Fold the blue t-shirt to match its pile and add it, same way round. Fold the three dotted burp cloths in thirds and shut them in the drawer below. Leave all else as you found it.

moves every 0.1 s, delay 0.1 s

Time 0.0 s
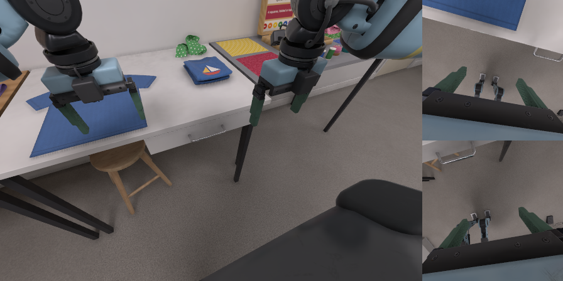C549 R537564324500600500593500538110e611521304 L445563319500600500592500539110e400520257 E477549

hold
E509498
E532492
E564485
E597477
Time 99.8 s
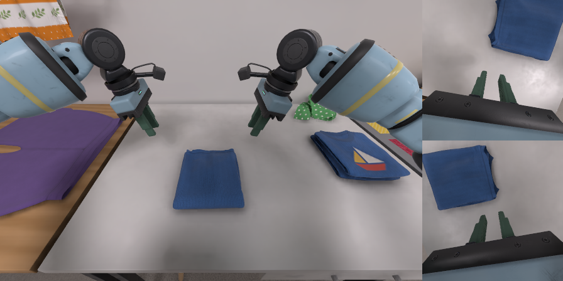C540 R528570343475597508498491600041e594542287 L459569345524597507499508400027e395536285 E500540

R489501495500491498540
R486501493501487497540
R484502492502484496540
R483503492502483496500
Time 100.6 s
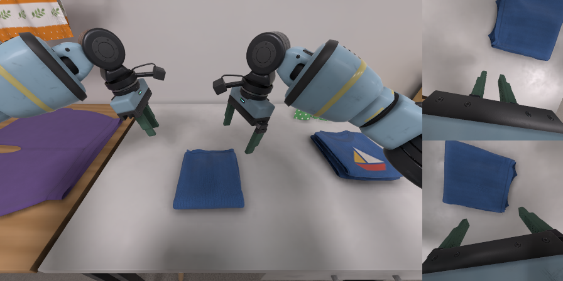C540 R515573337484599502454490588110e583542291 L459569345524597507499508400027e395536285 E500540

R486505492501483497500
R487506493501483496500
R487506493502482496500
R489506493502483496500
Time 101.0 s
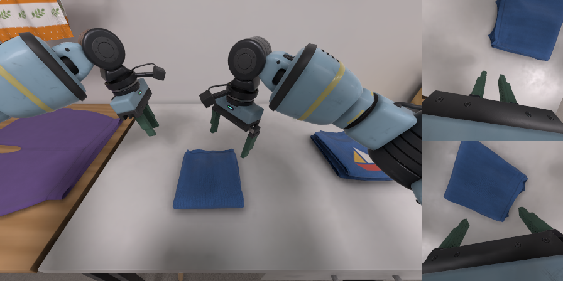C540 R509575334489599501432492572110e578542292 L459569345524597507499508400027e395536285 E500540

R489507493501483496500e490497502
R490507494501483497500
R490508494501483498500
R491509494501482498500
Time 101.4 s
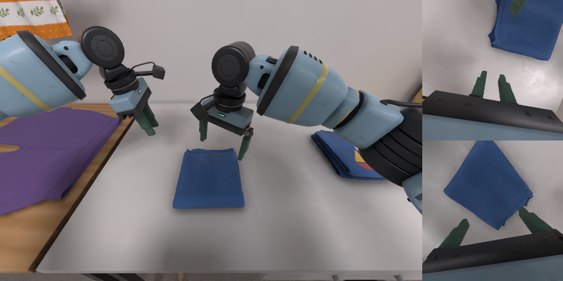C540 R505577331493600500415494552110e574541293 L459568344524597507499508400027e395536285 E500540

R491512494501482498500
R491514494501483498500
R492515495501483498500
R493516495501483498500
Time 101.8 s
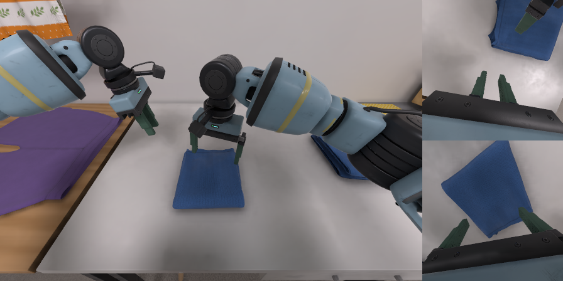C540 R501582328496600500405497530110e571543293 L459568344524597507499508400027e395536285 E500540

R494516495501483498500
R495514496500486498500
R496511497500489499500
R498508498500493499500
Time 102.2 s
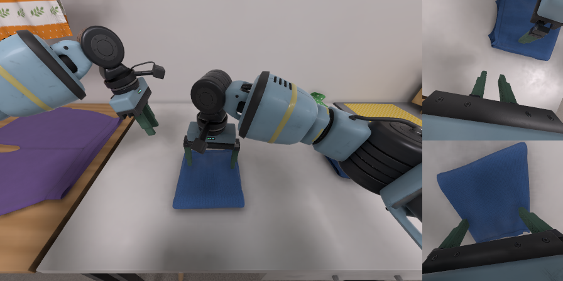C540 R499589326499600500400499505110e568547293 L459568344524597507499508400027e395536285 E500540

R499505499500496499500
R499503500500498500500
R500501500
hold
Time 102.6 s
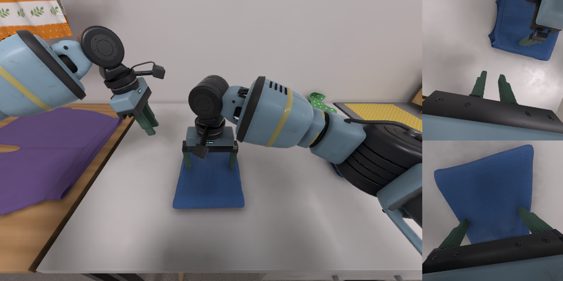C540 R498591326500600500400500501110e568547293 L459568344524597507499508400027e395536285 E500540

hold
R500500500
R500503500
R500507500
R500509500
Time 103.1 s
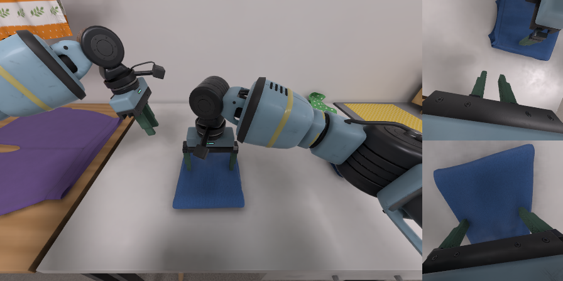C540 R498592326500600500400500501110e568548293 L459568345524597508499508400027e395536285 E500540

R500508500
R500505500
R500503500
R500503500
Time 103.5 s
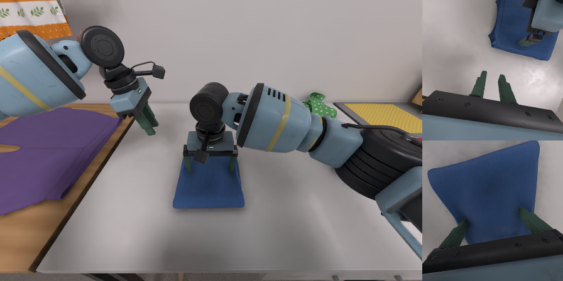C540 R498595326500600500400500501110e568549293 L459568345524597508499508400027e395536285 E500540

R500503500
R500502500
R500502500
R500502500
